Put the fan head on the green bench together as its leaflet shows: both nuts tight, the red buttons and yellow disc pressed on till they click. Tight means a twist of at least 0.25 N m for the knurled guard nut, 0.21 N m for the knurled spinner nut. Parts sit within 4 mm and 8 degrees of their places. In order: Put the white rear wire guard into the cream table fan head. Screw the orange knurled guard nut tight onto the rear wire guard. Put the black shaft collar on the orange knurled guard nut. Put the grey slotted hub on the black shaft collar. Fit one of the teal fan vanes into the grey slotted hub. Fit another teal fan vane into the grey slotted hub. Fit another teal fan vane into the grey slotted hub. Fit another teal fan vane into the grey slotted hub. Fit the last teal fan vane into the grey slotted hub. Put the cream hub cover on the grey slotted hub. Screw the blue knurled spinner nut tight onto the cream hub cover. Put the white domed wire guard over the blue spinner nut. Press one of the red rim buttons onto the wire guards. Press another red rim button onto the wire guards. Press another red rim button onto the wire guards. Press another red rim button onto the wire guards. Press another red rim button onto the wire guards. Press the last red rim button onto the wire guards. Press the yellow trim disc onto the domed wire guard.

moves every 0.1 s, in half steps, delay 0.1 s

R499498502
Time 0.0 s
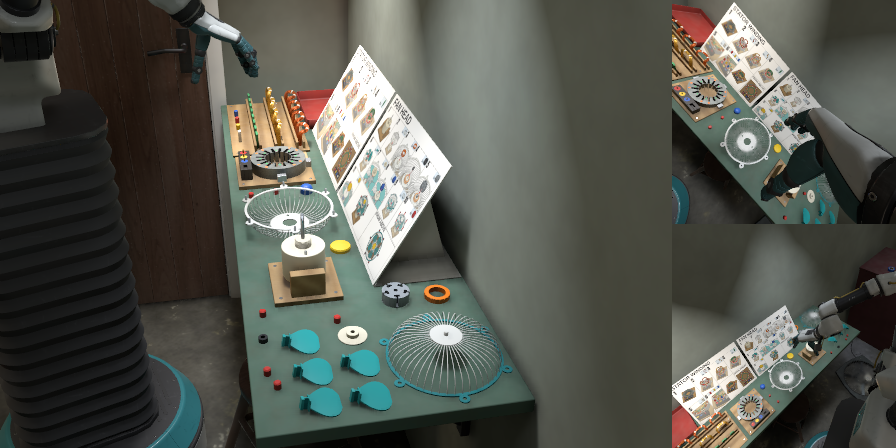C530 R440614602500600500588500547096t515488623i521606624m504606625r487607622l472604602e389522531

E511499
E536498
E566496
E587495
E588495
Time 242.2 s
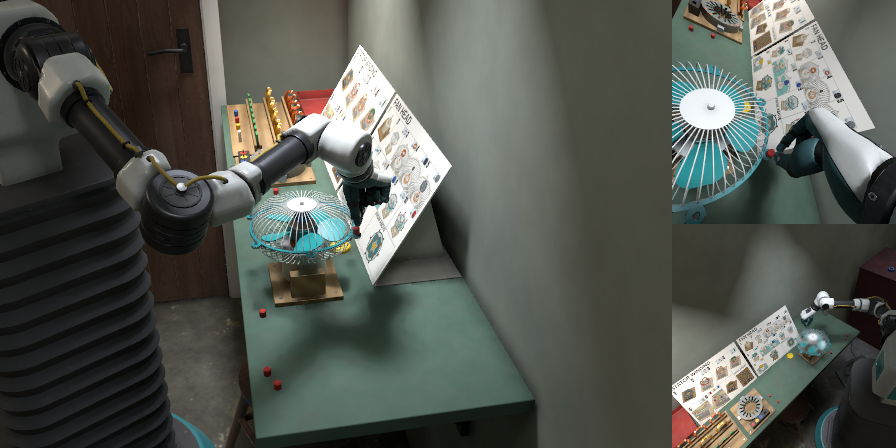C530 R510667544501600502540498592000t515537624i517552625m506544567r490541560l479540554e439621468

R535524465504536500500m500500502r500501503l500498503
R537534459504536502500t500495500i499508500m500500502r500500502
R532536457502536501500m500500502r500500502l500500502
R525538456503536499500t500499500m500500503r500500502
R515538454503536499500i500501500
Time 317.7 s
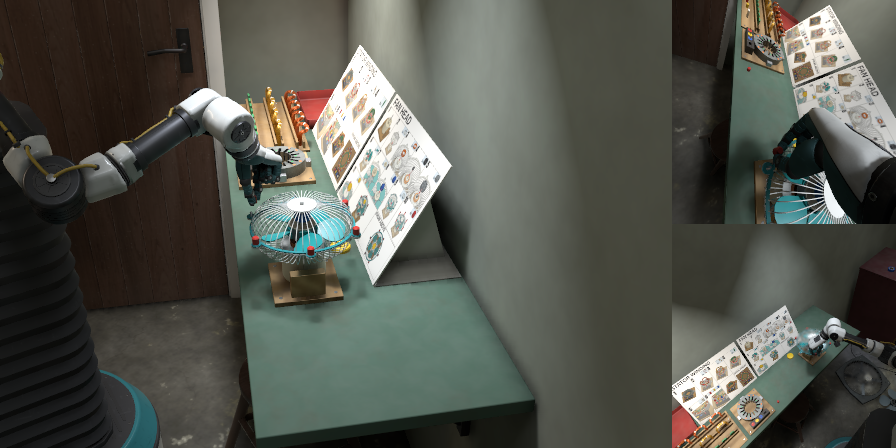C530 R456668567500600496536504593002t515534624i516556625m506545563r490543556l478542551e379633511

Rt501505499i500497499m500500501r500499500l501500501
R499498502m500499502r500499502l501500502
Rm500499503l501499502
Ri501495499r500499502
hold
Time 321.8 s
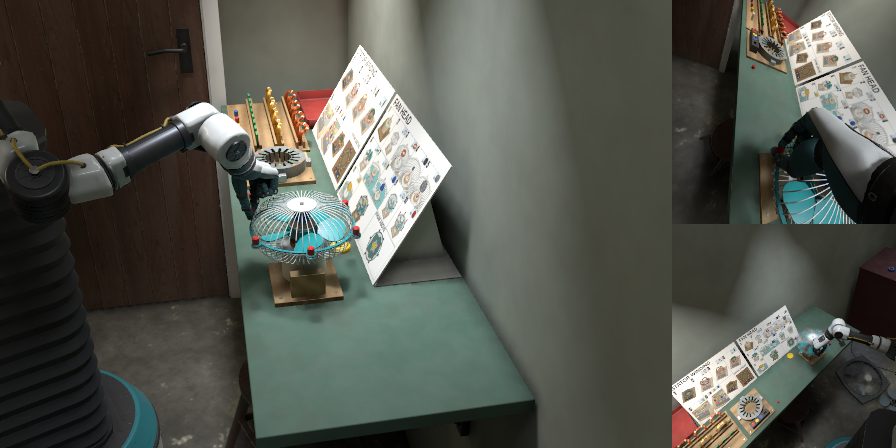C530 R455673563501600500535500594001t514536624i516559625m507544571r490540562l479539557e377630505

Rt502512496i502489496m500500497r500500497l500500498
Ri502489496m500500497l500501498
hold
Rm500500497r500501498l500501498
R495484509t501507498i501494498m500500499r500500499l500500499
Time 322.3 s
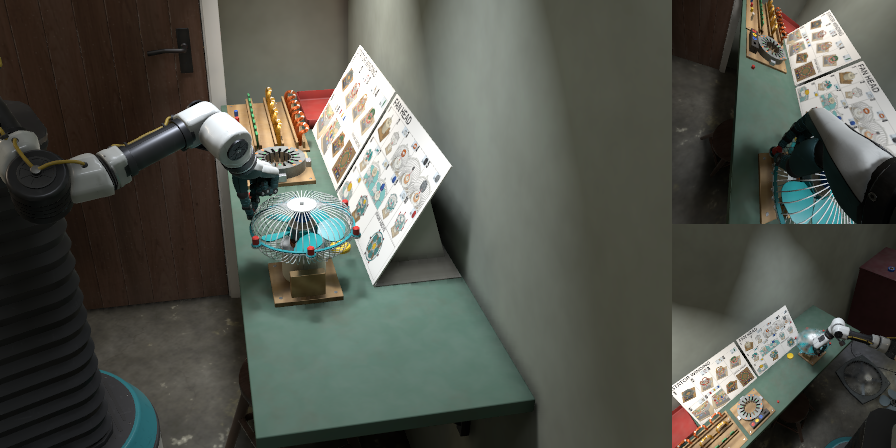C530 R455672563500600500535500594001t515536624i516559625m507544566r490540559l479540553e377629505

R494466523502498501500t500501500i500499500m500500501r500500501l500499501
R488462549502496501500t501499500i500503500
R486490581502496501500t501492500i499510501m500500502
R485516604502494501500t500490500i499509500m500499503r500500503l500500503
R486530608499492502500t500493500m500499504r500500504l500500504
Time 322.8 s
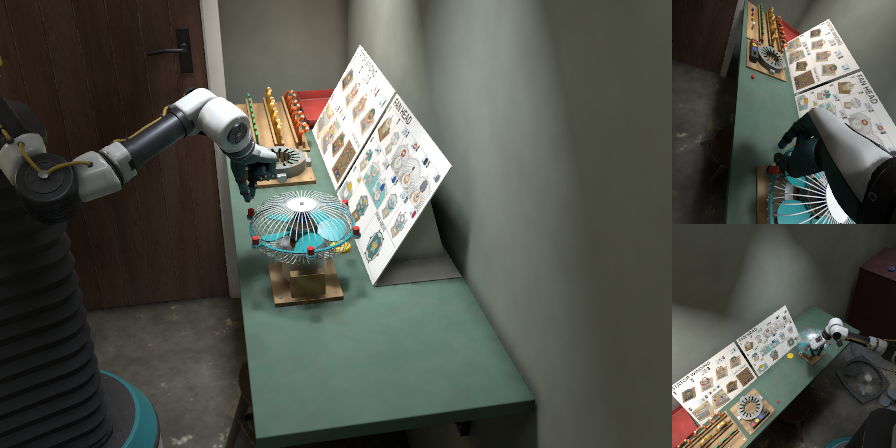C530 R453668573500600501533499595003t515535624i516560625m507544567r490540559l478540554e379635512

R489536605499492502500m499499504r500500504
R490540603500492500500m499499503r500500504l501499503
R489546599500492500500m500500502l500500502
R488548596500492500500m500500502
R487550598500492500500l500500501
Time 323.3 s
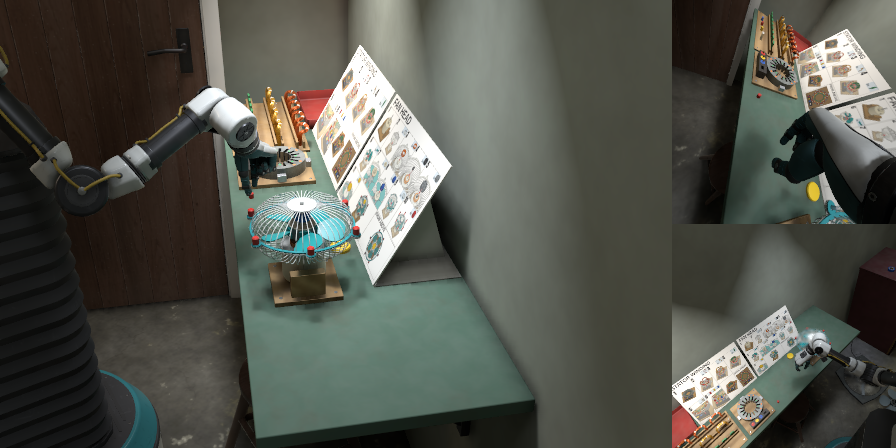C530 R451679601498600502525499597012t515528624i515566625m506543572r491540565l479539559e378651547

R488550596501494498500m500501502
R488548596499496498500
R483546599499496498500
R480542602
R476538599499498496500r500500501
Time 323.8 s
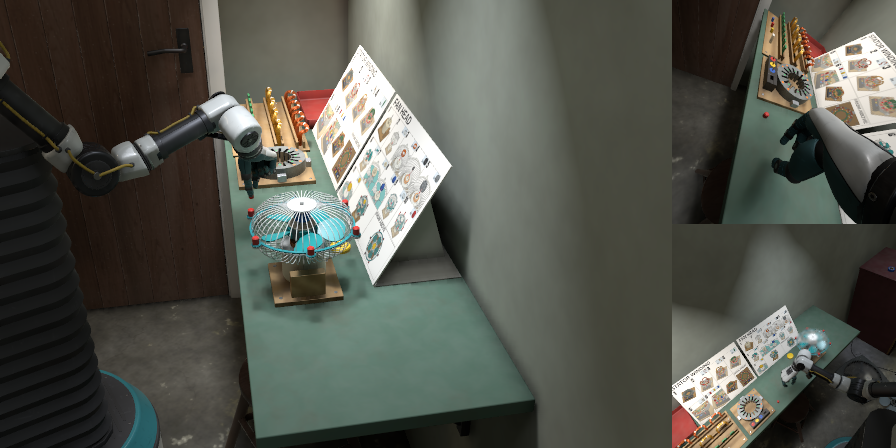C530 R448693628498600501520499598013t515527624i515567625m507544574r491540565l479539560e374653574

R476532595
R478526577
R484518551
R492506523
hold
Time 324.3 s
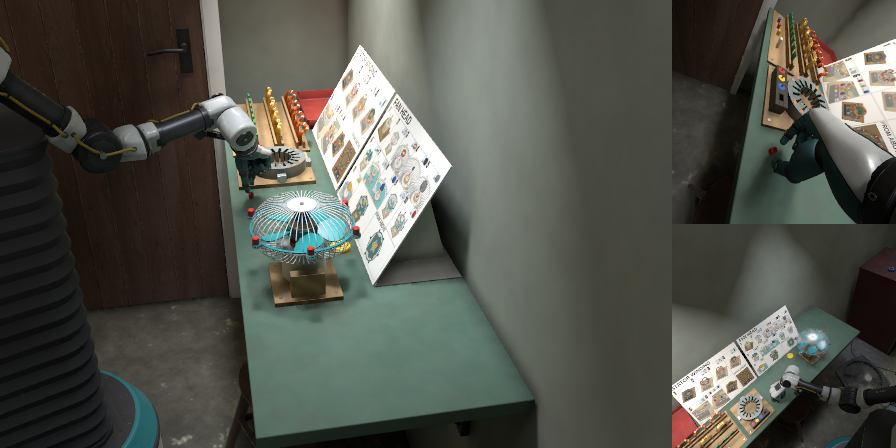C530 R443702650499600500519500598013t515527624i515567625m507544574r491540566l479539560e371648590

hold
hold
hold
R501510502498500499500
R504524501
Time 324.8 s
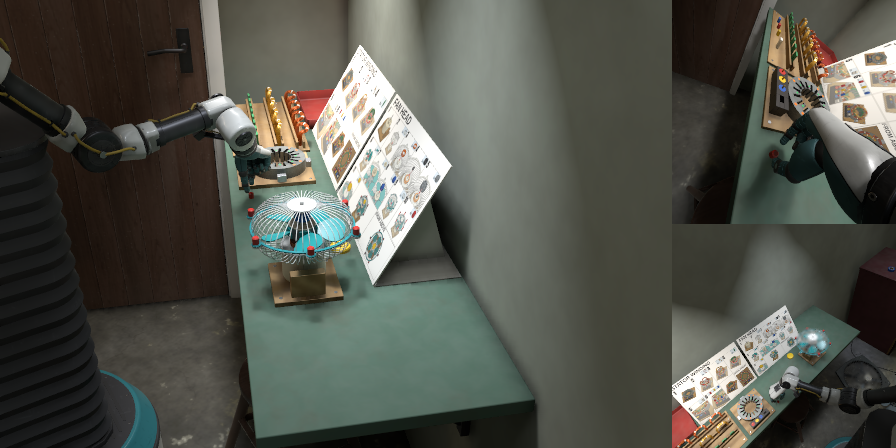C530 R443702650500600501519499598013t515527624i515567625m507544574r491540566l479539560e370648591

R504524501499500498500
R500518500
R498508499
hold
hold
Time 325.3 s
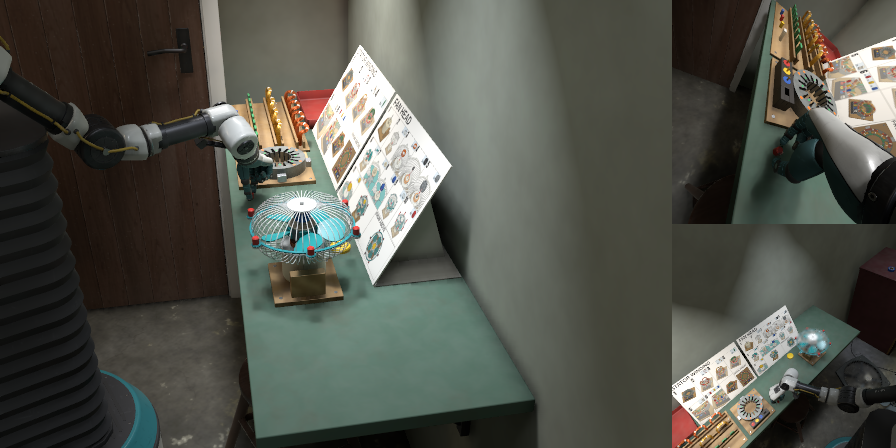C530 R444708650500600500519500598013t515527624i515567625m507544574r491540566l479539560e372647591

hold
R496500501t500504500i500497500
hold
R498500501t500504500
Rt500504500i500497500
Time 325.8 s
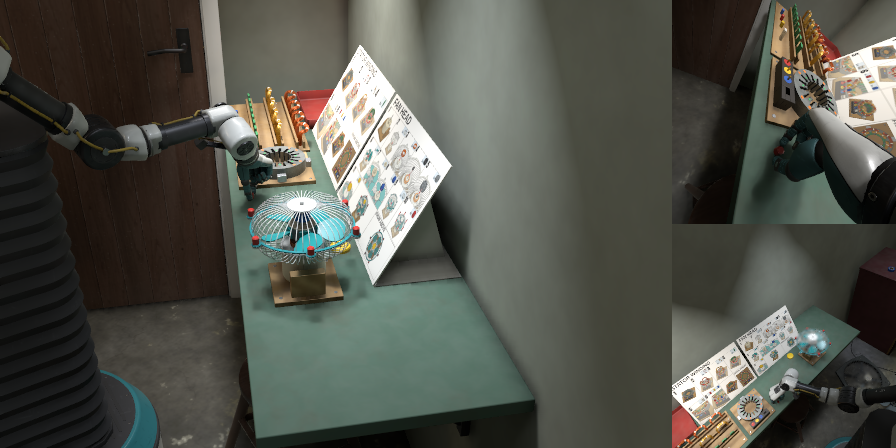C530 R444708650500600500519500598008t515531624i515564625m507544574r491540566l479539560e372647591

Rt500504500i500497500
Ri500497500
Rt500504500i500497500
Rt500504500i500496500
R498492501t500501500i500499500
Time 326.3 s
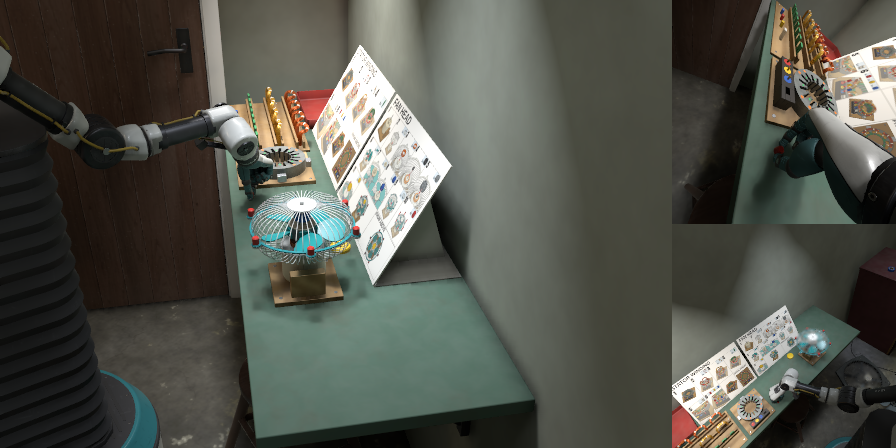C530 R444709650500600500519500598003t515535624i515561625m507544574r491540566l479539560e372647591

R498484501t501504498i501496498m500500499r500500499l500500499
R496476501t501508497i502492497m500500497r500500497l501500497
R496470499t501511496i502490496
R498478499i501491497m500500497r500500497
R498490501m500500497r499500497l501501497
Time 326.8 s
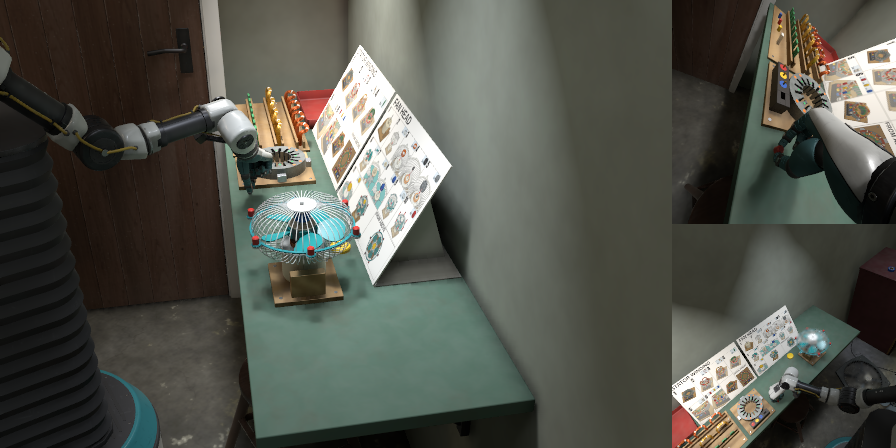C530 R444704650501600500519500598001t515536624i516560625m507544571r491540564l479539557e371647591

Rt501509497m500500497
Rm500500497r500500497
R499494496500502500500m500500497r500501497l500500498
R510482478500512500500
R521470456500524500500m500500497r500501497l500500498
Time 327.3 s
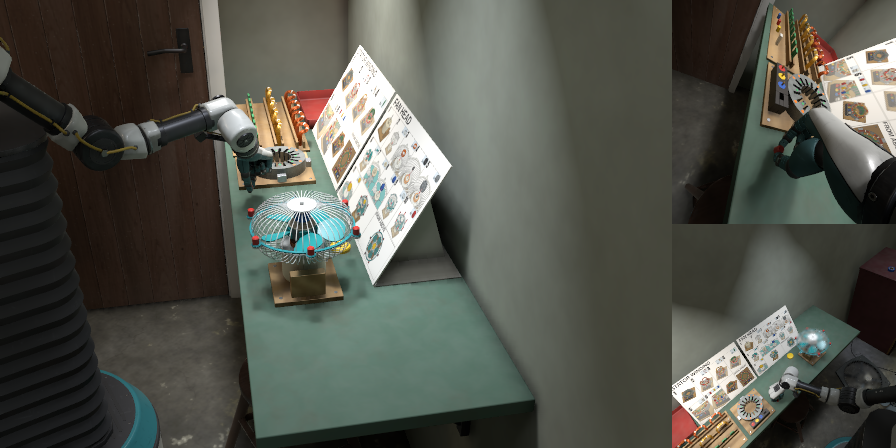C530 R444703650500600500521500598001t515536624i516560624m507544567r490541559l479540554e371647591

R530462438500532500500
R535460427500536500500m500500497l500501498
R539460421500538500500t500509497m500501498r499501499
R536460425499538502500
R535460427498538501500
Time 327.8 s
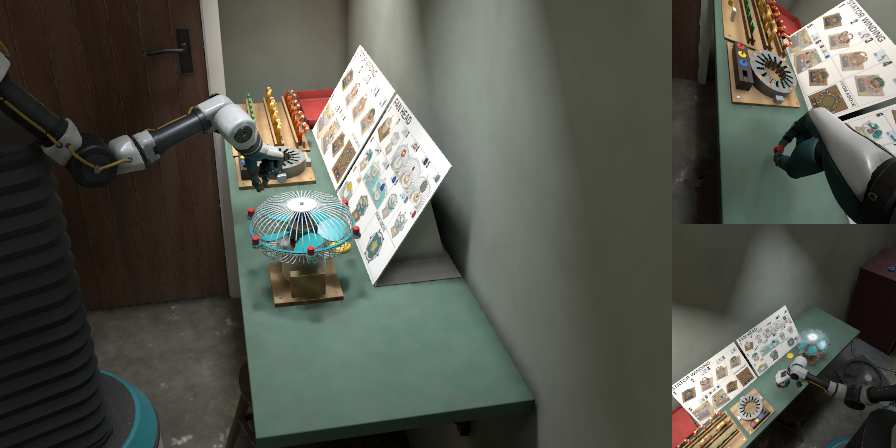C530 R454694631500600500550500586001t515536624i516560624m507545563r490542557l479541551e370652581

R535458427498538499500r500501499l500501500
R531458426498536499500
R529456427498536499500
R529456427498538499500
R529458427500538500500
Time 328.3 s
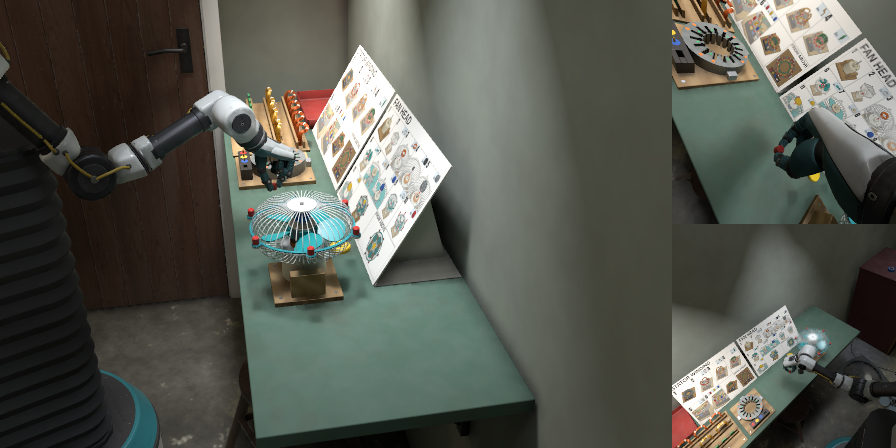C530 R463683611500600499577501563001t515536624i516560624m507545563r490543556l478542551e373654569

R531458426501536498500
R529458425499536498500
R529458425498538499500
R529458425499538498500
R527466433501532498500
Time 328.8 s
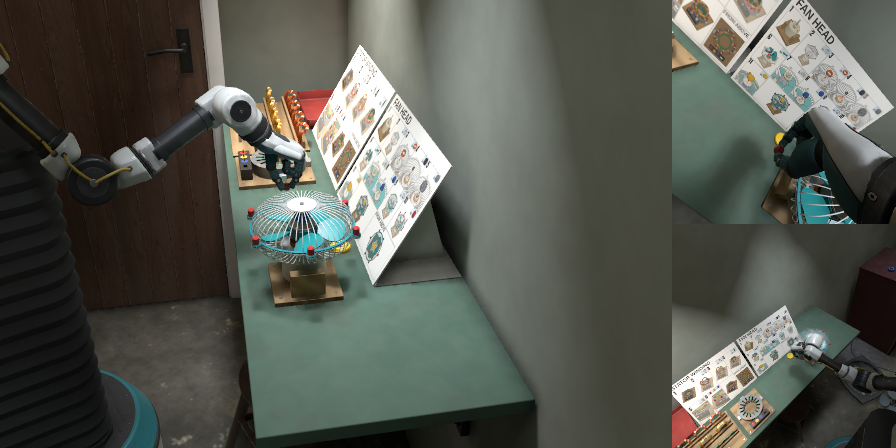C530 R472672590500600499595500532001t515536624i516560624m507545563r490543556l478542551e378652558

R521478446500526500500
R511488470498516499500
R500494492
hold
hold
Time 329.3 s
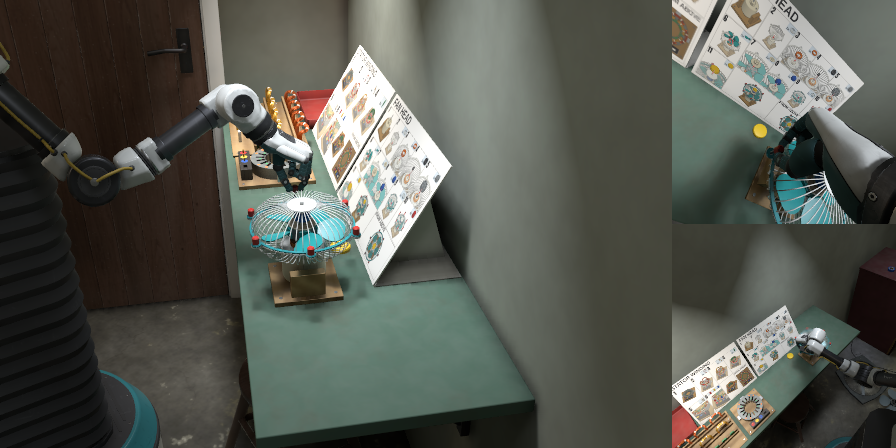C530 R476669581501600499599500517001t515536624i516560624m507545563r490543556l478542551e381649552

hold
hold
R498502501
R496506501502500499500
R496508501
R496504501
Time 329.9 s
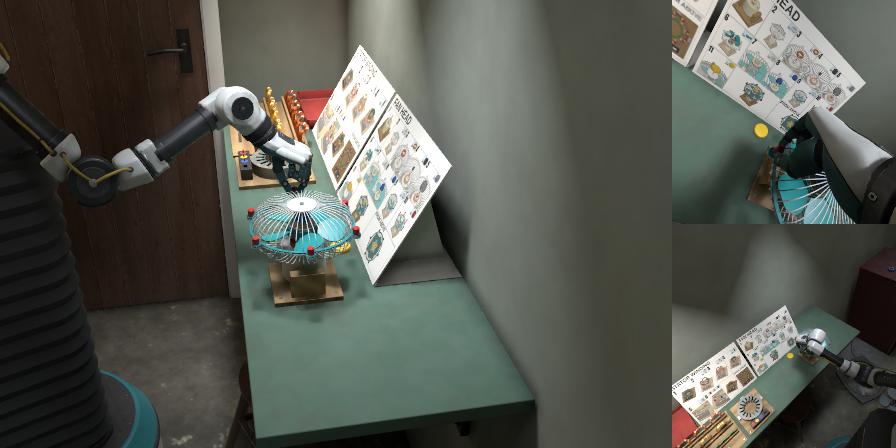C530 R476670581501600500599499517001t515536624i516560624m507545563r490543556l478542551e381650552

R498504501
R498506501
R498504501
hold
hold
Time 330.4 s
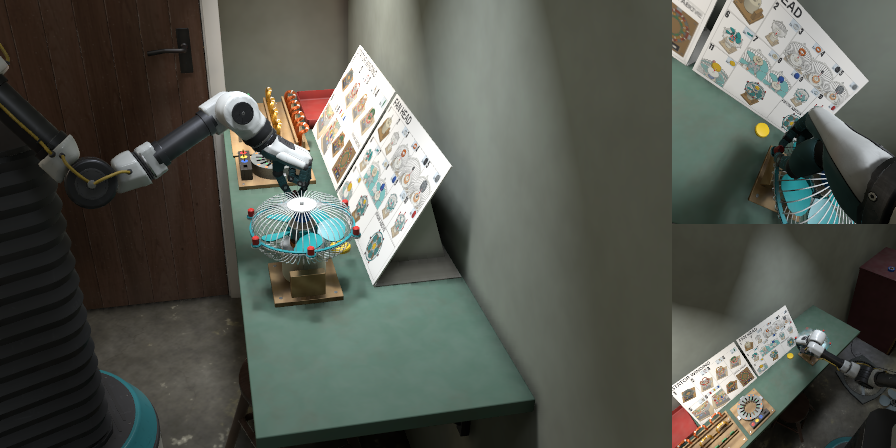C530 R476672581501600500599499517001t515536624i516560624m507545563r490543556l478542551e380650551

Rt501507498i501493498
R496494501t500503499i500497499
R498490501t500499500i500501500
R498488499t500497500i500502500
R498482499501500502500t500498500
R499480502
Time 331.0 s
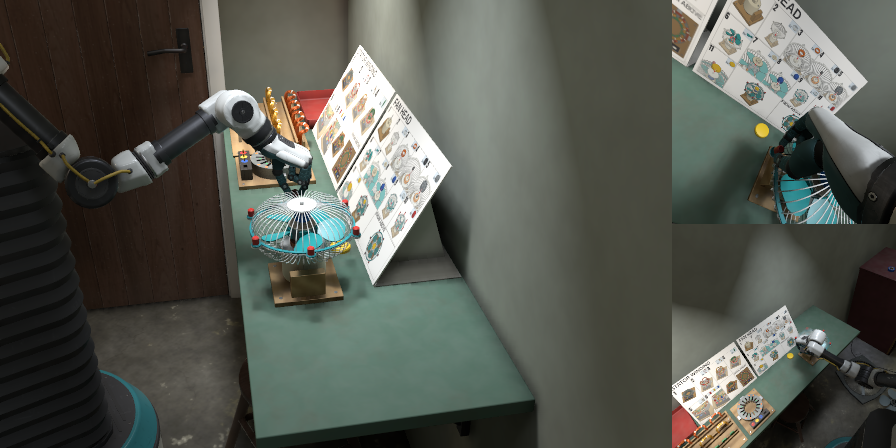C530 R476671581501600500599499517004t515535624i516562625m507545563r490543556l478542551e380650551

R499484502t500498500m500500502r500499501l500499501
Rt500497500m500501504r500497503l500500503
Rt500496501i499501501m500499506r500498506l500499503
Rm500497506l501497504
Rt500504501i500497501m499498508r500500507l501498506
